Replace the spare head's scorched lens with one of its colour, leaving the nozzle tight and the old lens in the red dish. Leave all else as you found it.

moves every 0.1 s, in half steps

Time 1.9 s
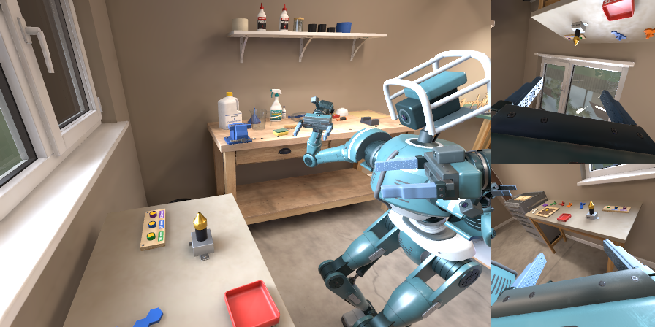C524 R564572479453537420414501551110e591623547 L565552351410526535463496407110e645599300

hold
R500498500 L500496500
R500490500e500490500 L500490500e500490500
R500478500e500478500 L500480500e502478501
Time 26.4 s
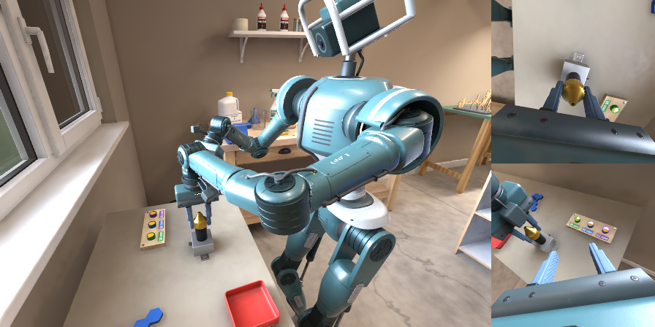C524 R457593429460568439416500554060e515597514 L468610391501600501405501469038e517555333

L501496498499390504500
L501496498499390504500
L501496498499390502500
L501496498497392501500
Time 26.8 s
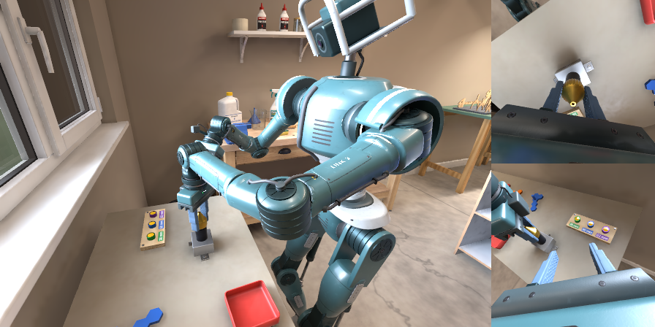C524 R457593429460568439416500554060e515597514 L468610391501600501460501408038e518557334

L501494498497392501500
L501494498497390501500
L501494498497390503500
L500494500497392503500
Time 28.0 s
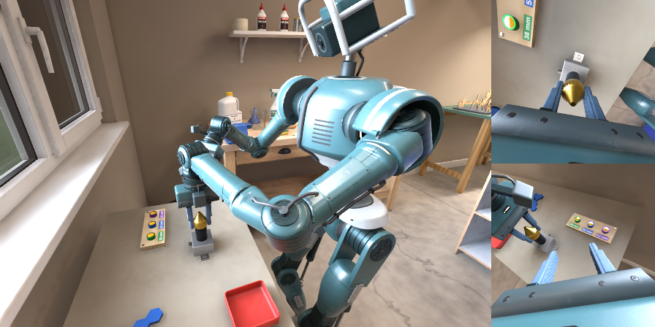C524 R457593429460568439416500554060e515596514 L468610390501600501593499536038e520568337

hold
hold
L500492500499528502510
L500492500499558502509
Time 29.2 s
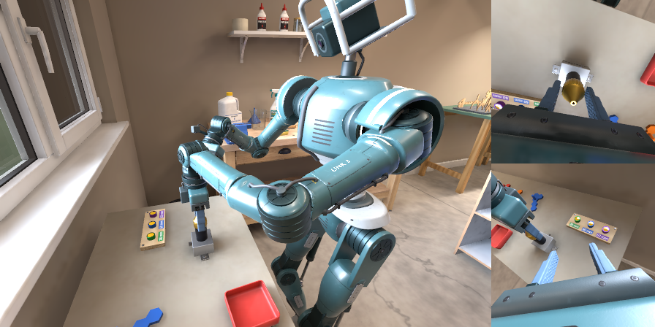C524 R457593429460568439416500554060e515596514 L468609391500600500522500402047e518560334

L501500498500608500500
L500502500500610500500
L500500500500610500500
L500500500501608498500
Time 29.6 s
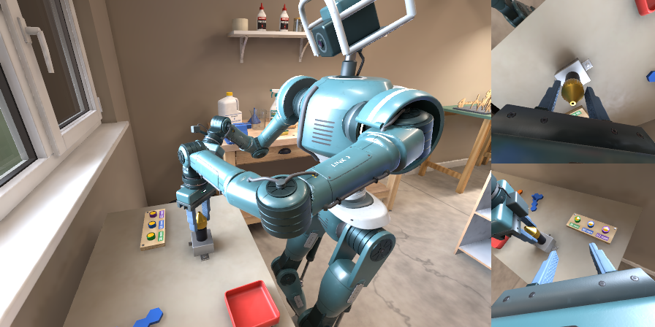C524 R457592429460568439416500554060e515596514 L468609391500600500442500419047e517556333

L500500500499608497500
L500500500498608499500
L500500500500610500500
L500500500501610498500
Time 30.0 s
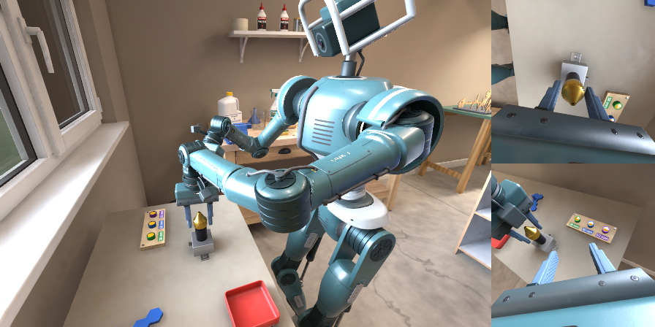C524 R457592429460568439416500554060e515596514 L468609391500600500401500488047e517553333

L500500500501610498500
L500502500501610498500
L500500500500608500500
L500500500498608499500
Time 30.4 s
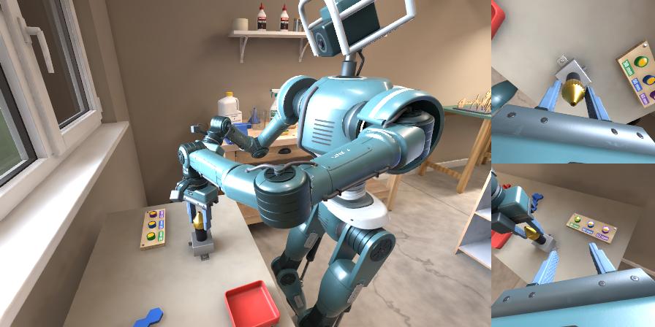C524 R457592429460568439416500554060e515596514 L468609391500600500424500565047e516551333

L500500500499608497500
L500502500501610498500
L500500500501610498500
L500500500500602500500
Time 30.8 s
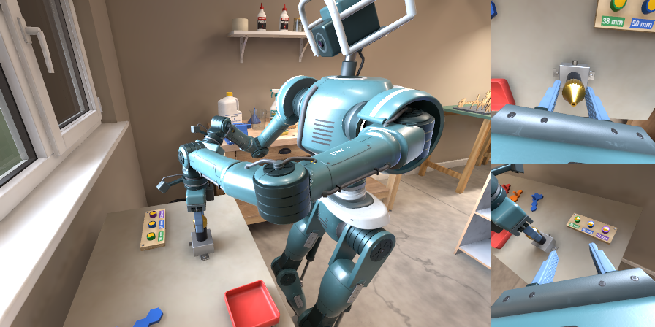C524 R457592429460568439416500554060e515596514 L468610391500600500487500599047e516549333

L500500500500562500500
L500500500500522500500
hold
L500500500
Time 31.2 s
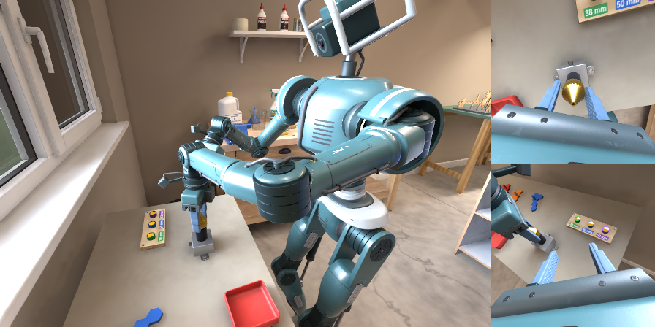C524 R457592429460568439416500554060e515596514 L468610391500600500516500599047e516548333

L500500500500494500460
L500500500500472500460
L500500500500446500460
L499500497500418500462
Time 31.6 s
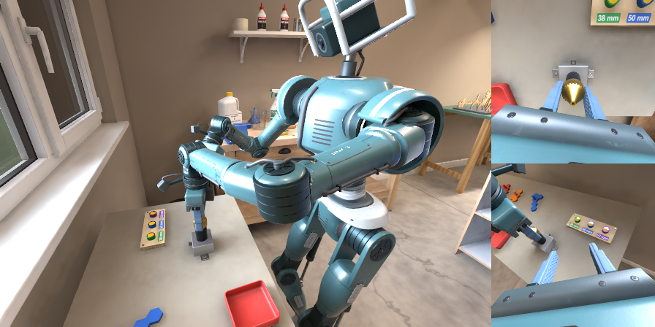C524 R457592429460568439416500554060e515596514 L468610391500600500494500600038e516549333

L499500497500400500500
L499500497499392502500
L499498497499390502500e501516503
L501498498499390502500
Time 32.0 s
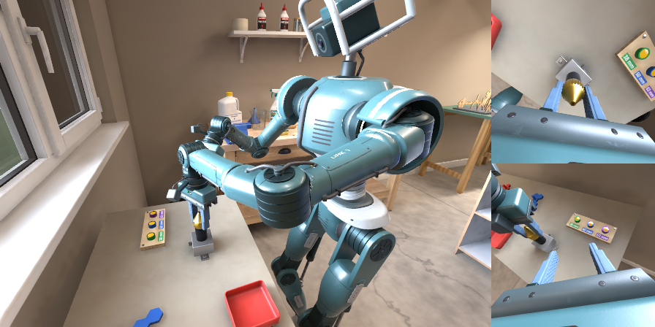C524 R457593429460568439416500554060e515597514 L468610391500600500418500557038e516551333

L501498498499390502500
L501498498499392502500
L501498498499392502500
L501498498499390502500
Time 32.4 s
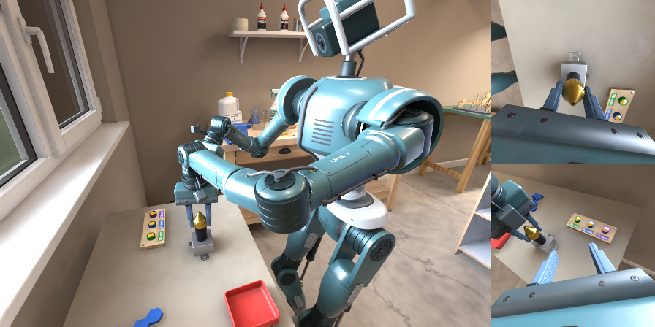C524 R457593429460568439416500554060e515596514 L468610391501600500401501489038e517554333

L501498498499390502500
L501498498499390502500
L501496498497390503500
L501496498497390503500
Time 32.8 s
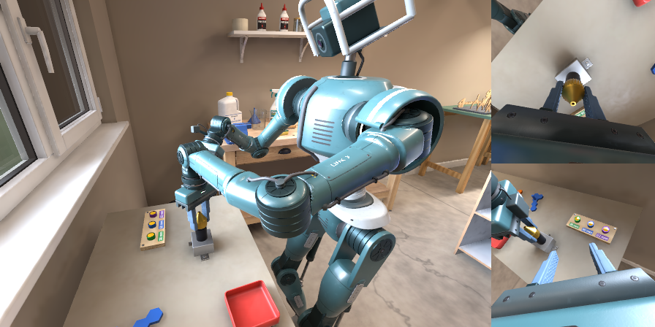C524 R457593429460568439416500554060e515596514 L468609391501600501451501413038e517556334

L501496498499392502500
L501496498499392502500
L501496498497390501500
L500496500497390501500
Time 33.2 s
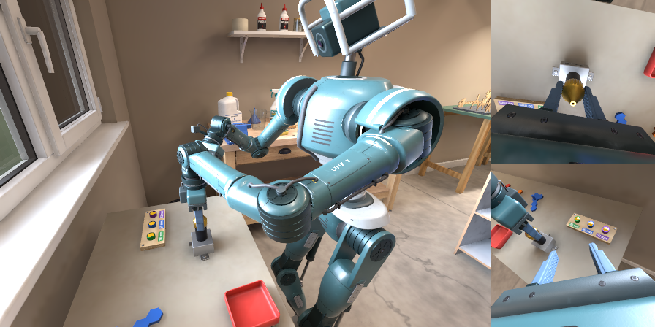C524 R457593429460568439416500554060e515596514 L468609391501600501531501405038e518559334

L500496500497390503500
L500494500497390503500
L500494500497392501500e504520508
L500494500499392502500
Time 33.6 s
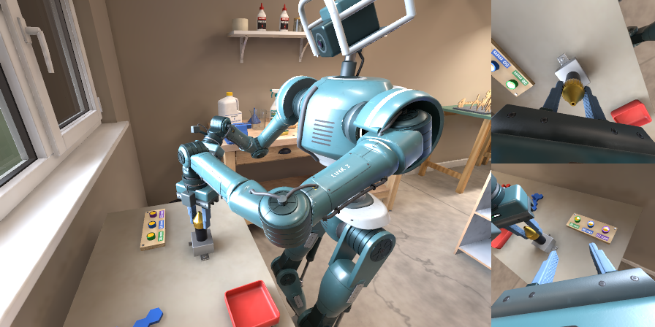C524 R457593429460568439416500554060e515597514 L468609390500600500591500459038e519563335

L500494500499390502500
L500494500499390502500
L500494500499398502500
L499494502499438502500
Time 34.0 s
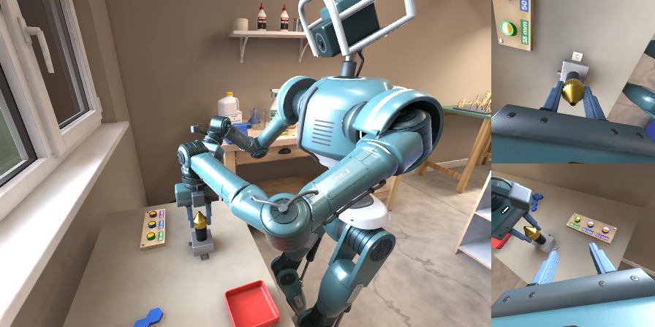C524 R457592429460568439416500554060e515597514 L468609390501600500596499528038e520567337

L499494502499478502500
hold
hold
L500494500499526502510
